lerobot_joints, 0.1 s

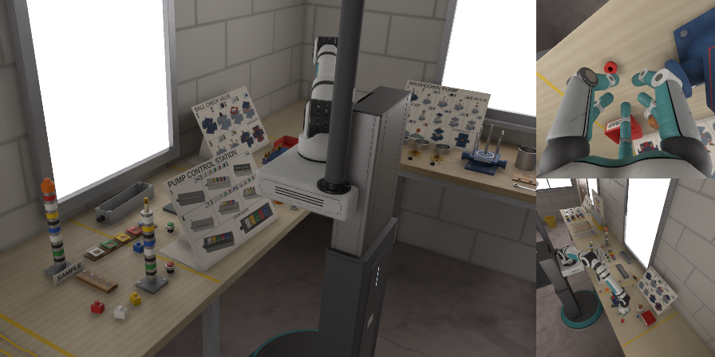R joints 65 63 66 -1 52 -71, 341 -611 899, -1 0 -100, 99 11 -1, 41, tips 0 -29 147, 27 -9 146, 17 23 147, -16 23 146, -27 -9 147. Torso joints 778. Base. Camera -506 1332 1744, 44 -79 -43, -86 -51 4
{"j1.pos": 65.1, "j2.pos": 62.7, "j3.pos": 65.6, "j4.pos": -0.6, "j5.pos": 51.9, "j6.pos": -71.0, "grip.pos": 26, "thumb_x.pos": 0.0, "thumb_y.pos": -28.8, "thumb_z.pos": 146.6, "index_x.pos": 27.2, "index_y.pos": -8.7, "index_z.pos": 146.3, "middle_x.pos": 17.0, "middle_y.pos": 22.7, "middle_z.pos": 146.6, "ring_x.pos": -16.2, "ring_y.pos": 22.5, "ring_z.pos": 146.3, "little_x.pos": -27.2, "little_y.pos": -8.9, "little_z.pos": 146.6, "t1.pos": 778.1, "forward.pos": 0.0, "left.pos": 0.0, "turn_left.pos": 0.0}

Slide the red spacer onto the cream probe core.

{"j1.pos": 66.4, "j2.pos": 72.0, "j3.pos": 52.9, "j4.pos": -0.5, "j5.pos": 54.7, "j6.pos": -70.8, "grip.pos": 26, "thumb_x.pos": 0.0, "thumb_y.pos": -28.9, "thumb_z.pos": 146.6, "index_x.pos": 26.9, "index_y.pos": -8.6, "index_z.pos": 146.2, "middle_x.pos": 17.0, "middle_y.pos": 22.5, "middle_z.pos": 146.7, "ring_x.pos": -16.3, "ring_y.pos": 22.6, "ring_z.pos": 146.3, "little_x.pos": -27.3, "little_y.pos": -9.1, "little_z.pos": 146.6, "t1.pos": 778.1, "forward.pos": 0.0, "left.pos": 0.1, "turn_left.pos": 0.0}
